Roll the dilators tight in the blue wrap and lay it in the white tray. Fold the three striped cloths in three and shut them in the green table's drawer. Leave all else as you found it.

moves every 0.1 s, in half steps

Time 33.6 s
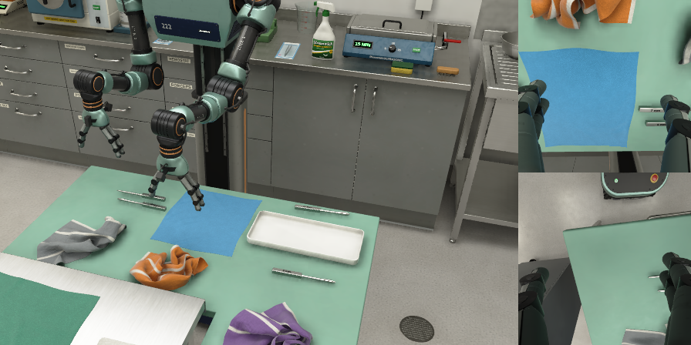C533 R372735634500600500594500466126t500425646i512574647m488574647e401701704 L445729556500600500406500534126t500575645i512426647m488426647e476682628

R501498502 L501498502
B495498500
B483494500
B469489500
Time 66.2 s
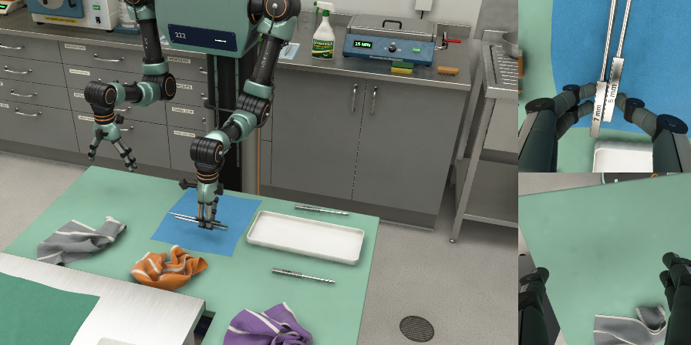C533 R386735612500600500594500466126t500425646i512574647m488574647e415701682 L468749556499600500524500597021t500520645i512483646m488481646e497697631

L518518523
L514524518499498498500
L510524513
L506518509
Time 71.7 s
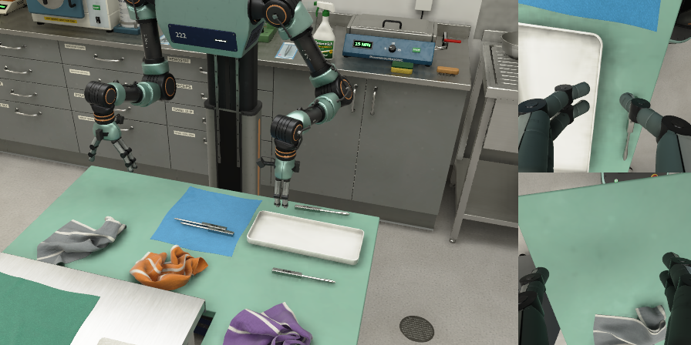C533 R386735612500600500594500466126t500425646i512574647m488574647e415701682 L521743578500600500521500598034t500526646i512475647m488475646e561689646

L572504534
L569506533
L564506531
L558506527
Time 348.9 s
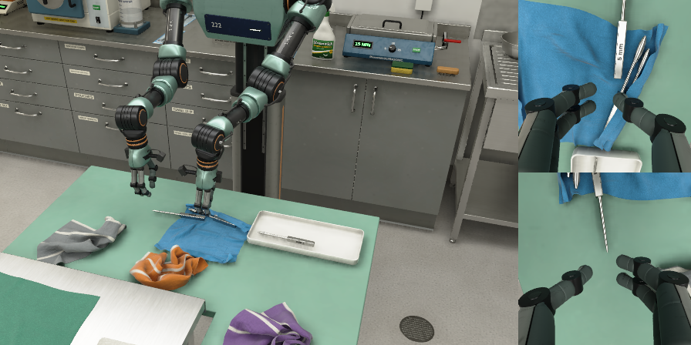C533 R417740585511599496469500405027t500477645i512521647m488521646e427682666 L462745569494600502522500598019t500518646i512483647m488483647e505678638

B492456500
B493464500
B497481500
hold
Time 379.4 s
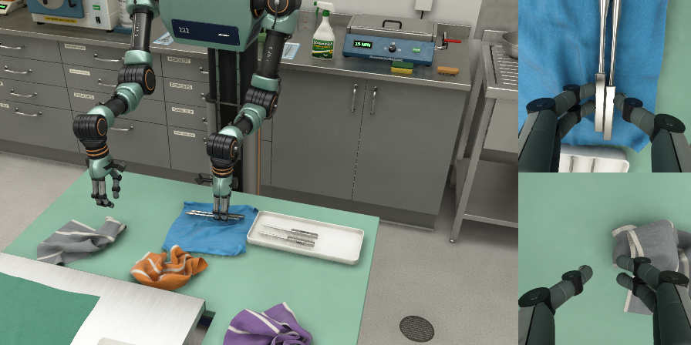C533 R395740570512599496469500405027t500477645i512521647m488521646e405682651 L477755574500600500519500598018t500518646i512483647m488483647e503699649

L499484503
hold
L501494502
hold
hold
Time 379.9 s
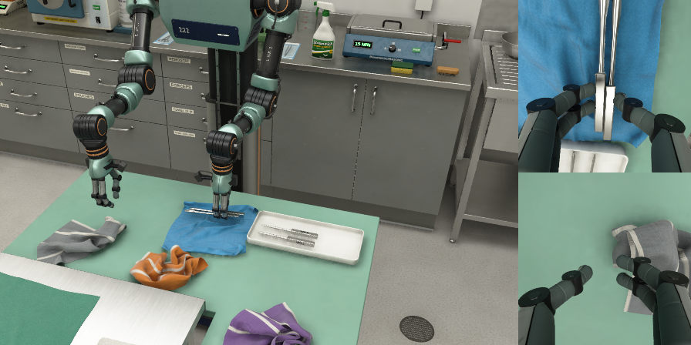C533 R395740570512599496469500405027t500477645i512521647m488521646e405682651 L476753574500600500519500598018t500518646i512483647m488483647e503699649

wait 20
L499498496
L498498490500498500500
L500496483500496500500
L501496478500494500500
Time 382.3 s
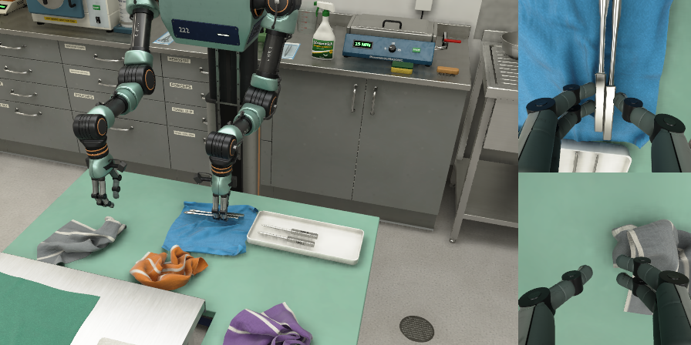C533 R395740570512599496469500405027t500477645i512521647m488521646e405682651 L476754572500600501517500598018t500518646i512483647m488483647e503698647

L501502478
L500506483
L498508490
L499510496
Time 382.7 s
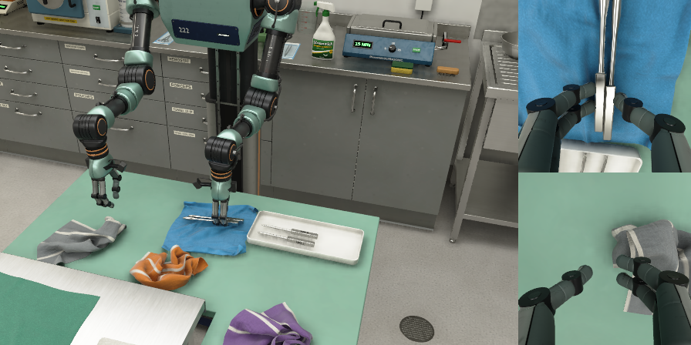C533 R395740570512599496469500405027t500477645i512521647m488521646e405682651 L476755568500600501516499599018t500518646i512483647m488483647e503697643

hold
hold
hold
L501498502
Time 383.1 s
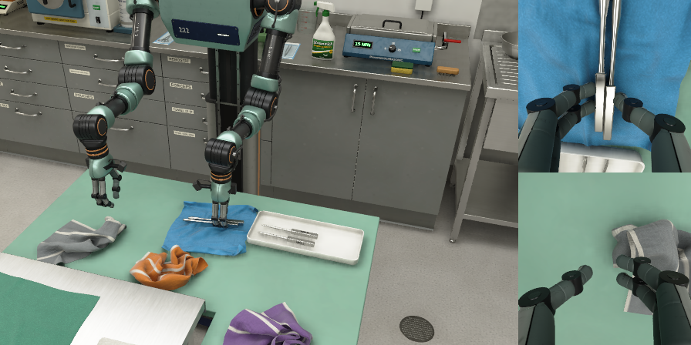C533 R395740570512599496469500405027t500477645i512521647m488521646e405682651 L476756567500600501516500599018t500518646i512483647m488483647e503697642

L501500502
L501504502
L501504502
L501504502
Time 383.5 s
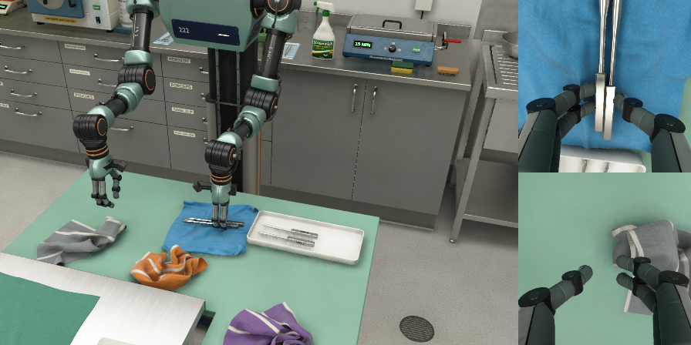C533 R395740570512599496469500405027t500477645i512521647m488521646e405682651 L476757567500600501516500599018t500518646i512483647m488483647e503697642

hold
hold
L501498502
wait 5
Lt500476489i500519492m500519492
Lt500483493i500513495m500513495
Lt500495498i500503498m500503498
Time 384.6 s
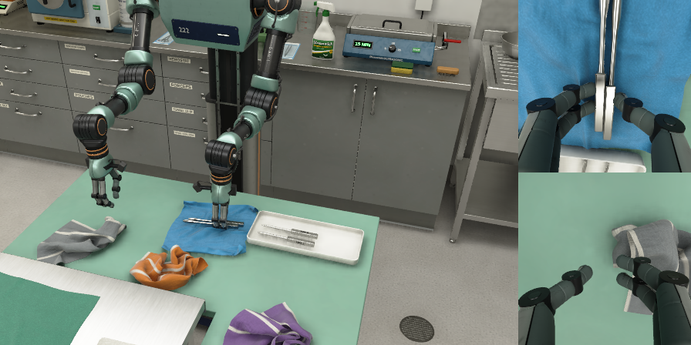C533 R395740570512599496469500405027t500477645i512521647m488521646e405682651 L476757567500600500516500599018t500518646i512483647m488483647e503697642

Lt500503500i500497500m500496500
Lt500504500i500496500
Lt500504500i500496500m500496500
Lm500498500
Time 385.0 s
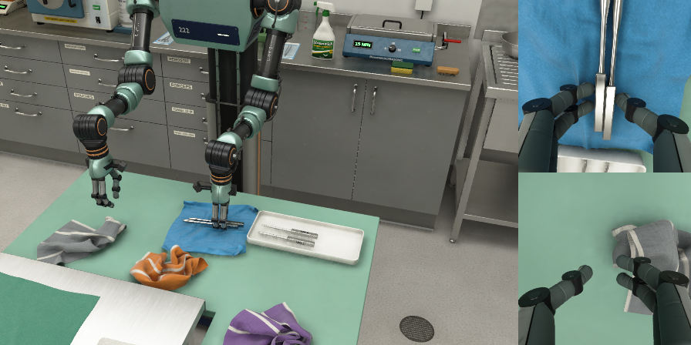C533 R395740570512599496469500405027t500477645i512521647m488521646e405682651 L476757567500600501516500599026t500522646i512479647m488479647e503697642

Lt500501500i500499500
Lt500499500
L500498504i500501500
hold
hold
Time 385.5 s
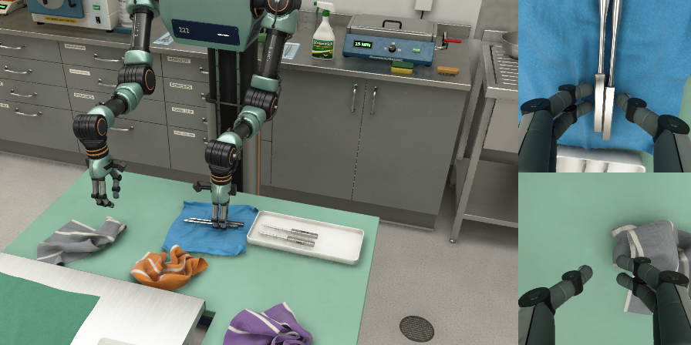C533 R395740570512599496469500405027t500477645i512521647m488521646e405682651 L476758568500600500516500599026t500522646i512479647m488479647e503697642

L501496502
L501484502
L503470501497498499500
L502464499
